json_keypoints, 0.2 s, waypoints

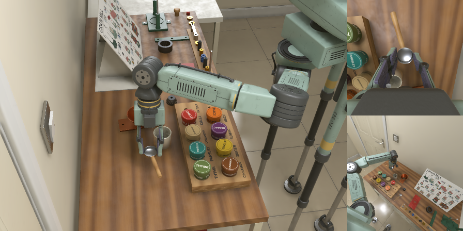R 755 65 943, 8 20 -98, 94 -34 1, 40. Base. Camera 999 794 1817, -29 -66 -70, -92 39 1
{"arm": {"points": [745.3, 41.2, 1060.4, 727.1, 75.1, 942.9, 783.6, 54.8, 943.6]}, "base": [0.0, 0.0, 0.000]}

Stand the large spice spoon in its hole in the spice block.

{"arm": {"points": [699.8, 36.4, 1063.9, 684.4, 67.8, 946.2, 732.7, 49.8, 946.4]}, "base": [0.3, 0.3, -0.001]}
